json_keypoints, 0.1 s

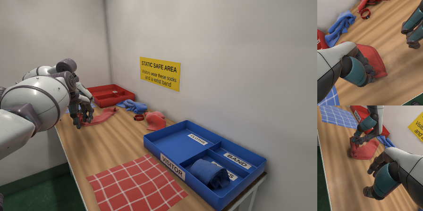R 511 -54 97, 0 0 -100, 70 71 0, 42, tips 21 26 153, 30 89 155, 6 89 155. L 534 129 85, -38 3 -93, -92 6 38, 0, tips 20 -46 154, 31 -61 154, 6 -63 153. Base. Camera 382 -884 477, 54 76 -36, 82 -57 1
{"right": {"points": [510.6, -54.4, 216.6, 489.0, -76.0, 96.4, 532.8, -31.6, 96.7], "thumb": [20.9, 26.5, 153.3], "index": [29.6, 89.0, 154.5], "middle": [6.0, 89.4, 154.8]}, "left": {"points": [579.0, 125.7, 196.0, 524.4, 129.4, 88.8, 542.8, 128.1, 81.2], "thumb": [19.6, -46.0, 154.0], "index": [30.9, -61.0, 154.4], "middle": [6.0, -62.7, 153.4]}, "base": [0.0, 0.0, 0.000]}

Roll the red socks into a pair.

{"right": {"points": [510.5, -54.3, 216.6, 488.8, -75.9, 96.4, 532.7, -31.4, 96.7], "thumb": [20.9, 26.4, 153.2], "index": [29.6, 89.7, 154.5], "middle": [6.0, 88.8, 154.3]}, "left": {"points": [590.1, 125.2, 191.0, 530.4, 128.6, 86.5, 548.5, 127.5, 78.0], "thumb": [25.2, -80.9, 139.2], "index": [28.1, -39.9, 144.7], "middle": [7.0, -53.4, 148.8]}, "base": [-0.1, -0.1, 0.000]}
